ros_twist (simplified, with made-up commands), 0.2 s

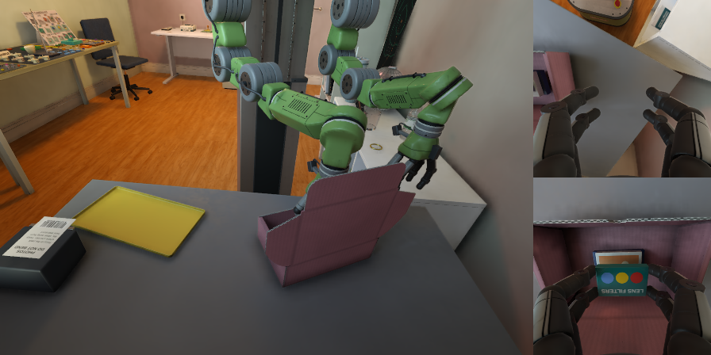R 562 -24 83, -1 -1 -100, -18 98 -1, 68, tips 19 -42 146, 18 42 146, -18 42 146, -18 -42 146. L 504 231 141, 0 0 -100, -17 98 0, 66, tips 19 41 147, 18 -41 147, -18 -41 147, -18 41 147. Base. Camera 987 -275 541, -80 21 -57, 21 98 6

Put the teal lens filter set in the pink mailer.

right_twist: {linear: {x: 0.003, y: 0.000, z: -0.106}, angular: {x: 0.00, y: 0.00, z: 0.00}}
right_gripper: {position: 0.053}
right_thumb: {thumb_x: 0.000, thumb_y: 0.000, thumb_z: 0.000}
right_index: {index_x: 0.000, index_y: 0.000, index_z: 0.000}
right_middle: {middle_x: 0.000, middle_y: 0.000, middle_z: 0.000}
right_ring: {ring_x: 0.000, ring_y: 0.000, ring_z: 0.000}
left_twist: {linear: {x: 0.000, y: 0.000, z: 0.000}, angular: {x: 0.00, y: 0.00, z: 0.00}}
left_gripper: {position: 0.066}
left_thumb: {thumb_x: 0.000, thumb_y: 0.000, thumb_z: 0.000}
left_index: {index_x: 0.000, index_y: 0.000, index_z: 0.000}
left_middle: {middle_x: 0.000, middle_y: 0.000, middle_z: 0.000}
left_ring: {ring_x: 0.000, ring_y: 0.000, ring_z: 0.000}
cmd_vel: {linear: {x: 0.000, y: 0.000}, angular: {z: 0.00}}
